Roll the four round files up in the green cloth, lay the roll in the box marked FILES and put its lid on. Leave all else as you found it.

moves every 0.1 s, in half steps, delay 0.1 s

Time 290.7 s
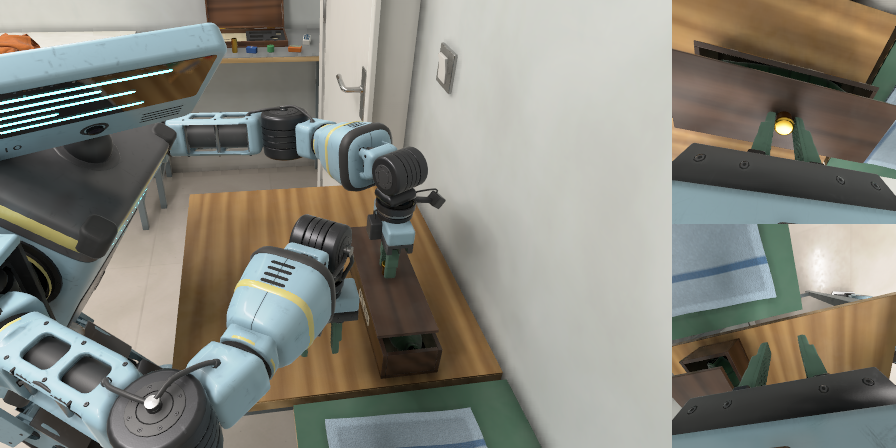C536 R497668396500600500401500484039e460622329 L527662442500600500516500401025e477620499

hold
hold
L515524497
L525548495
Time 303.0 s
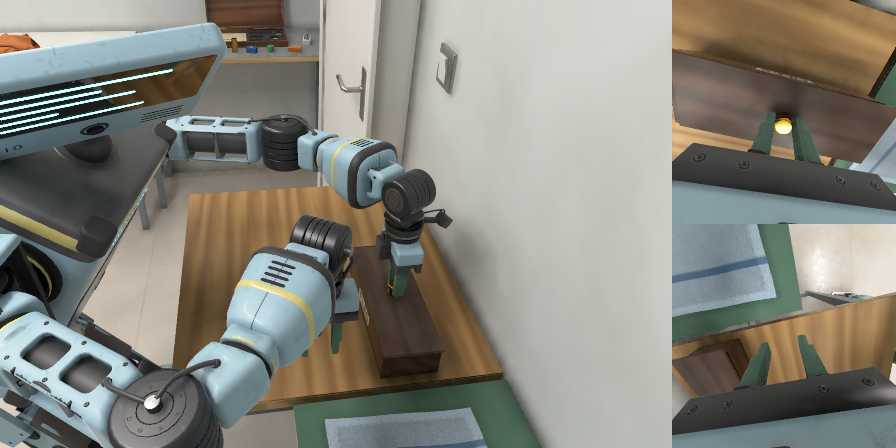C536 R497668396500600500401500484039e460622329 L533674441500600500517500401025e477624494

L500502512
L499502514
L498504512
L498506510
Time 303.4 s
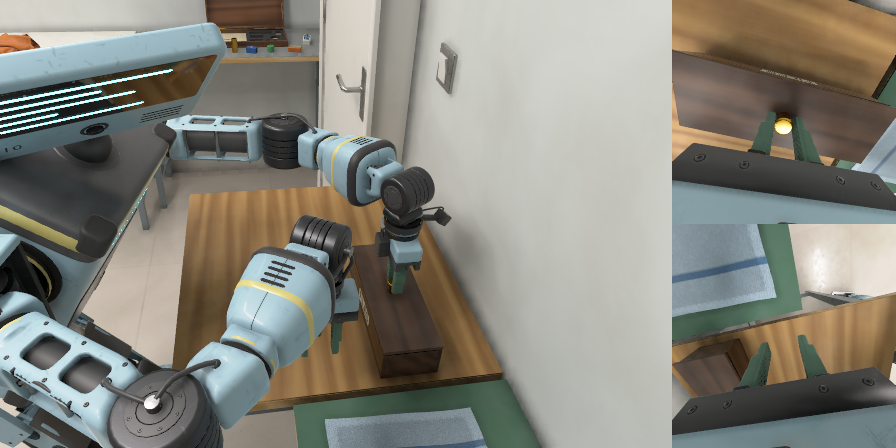C536 R497668396500600500401500484039e460622329 L532674443500600500517500401025e477625496

L499506504
L500504502
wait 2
L500504500500500500525
L500500500500500500529
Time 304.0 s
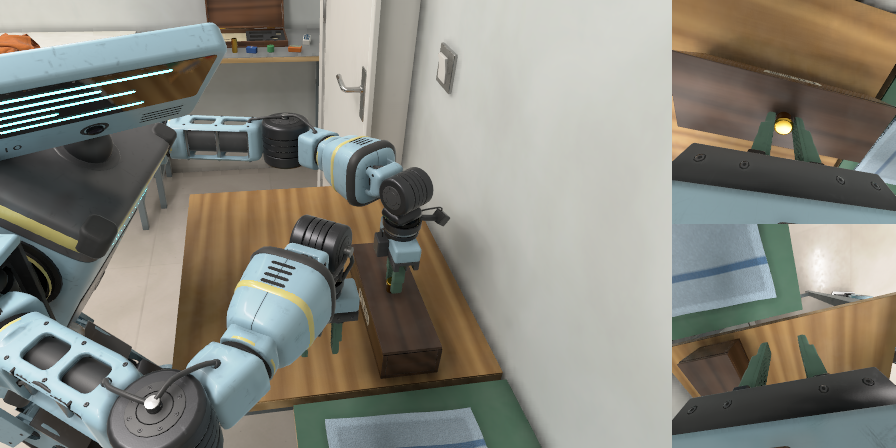C536 R497668396500600500401500484039e460622329 L532674444500600500517500401025e477625497

L500484500
L500460502498500500519
L489438512
L475428526e498458540
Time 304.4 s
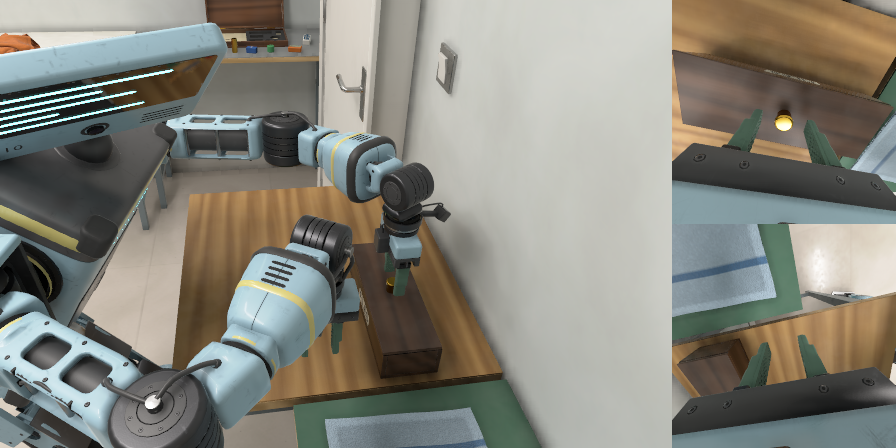C536 R497668396500600500401500484039e460622329 L532669444500600500517500401060e477622499

L455434544e494462570
L442454558
L434466565
L434466567
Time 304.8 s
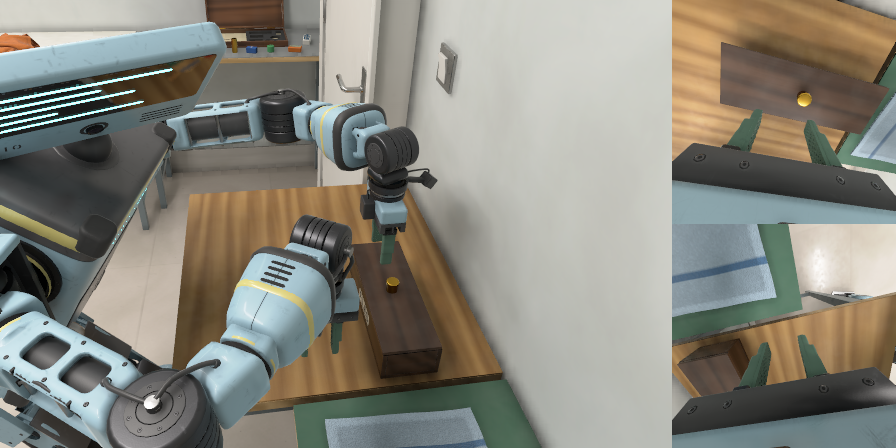C536 R497668396500600500401500484039e460622329 L524658452501600500517500401060e475617511

L434468565
L437470561
Re500500500 L447476551e472478560
L463484535e475472544
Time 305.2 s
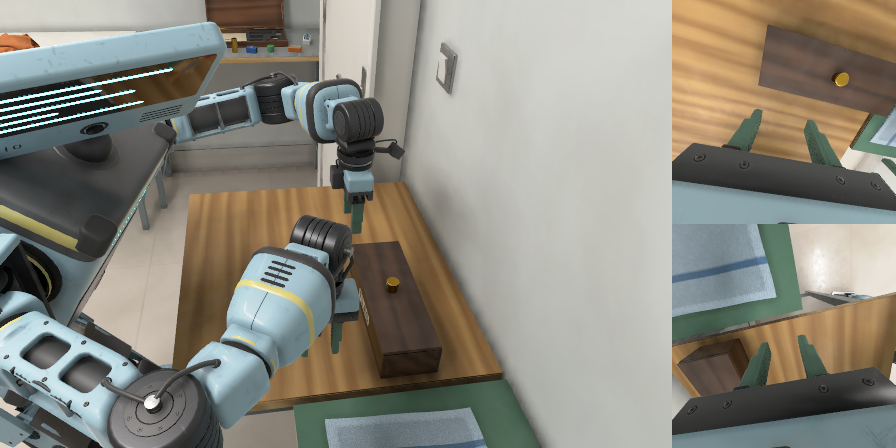C536 R497668396500600500401500484039e460622329 L508650467501600500517499401060e468614533

L480492519e486478522
hold
hold
hold
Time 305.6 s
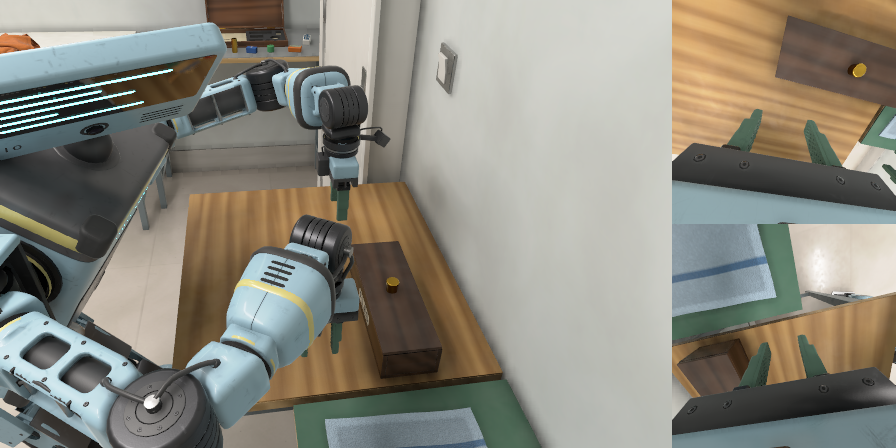C536 R497668396500600500401500484039e460622329 L505649471500600500517500401060e466611536

hold
hold
hold
hold
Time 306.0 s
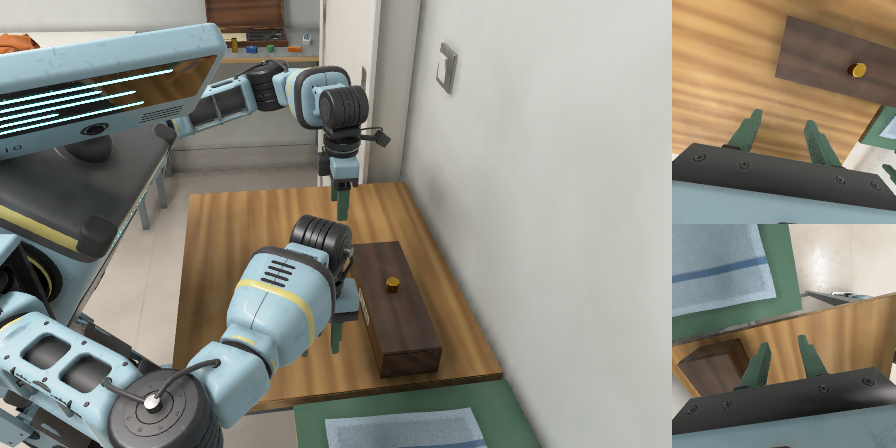C536 R497668396500600500401500484039e460622329 L505649471500600500517500401060e466611536

hold
hold
hold
hold
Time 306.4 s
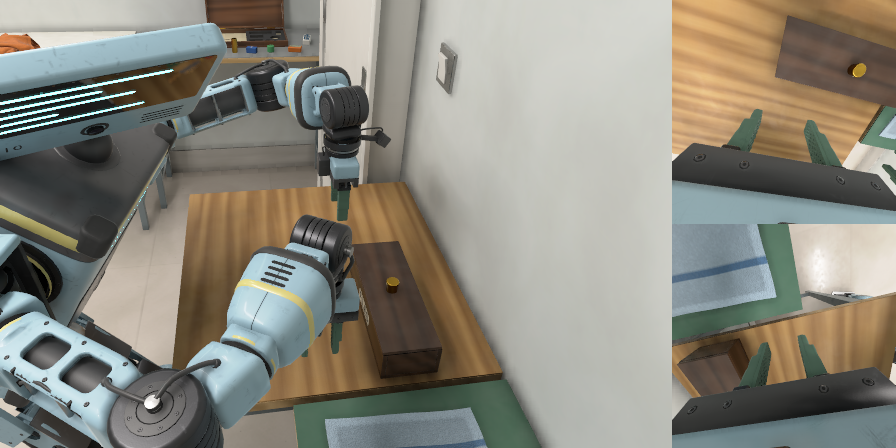C536 R497668396500600500401500484039e460622329 L505649471500600500517500401060e466611536

done
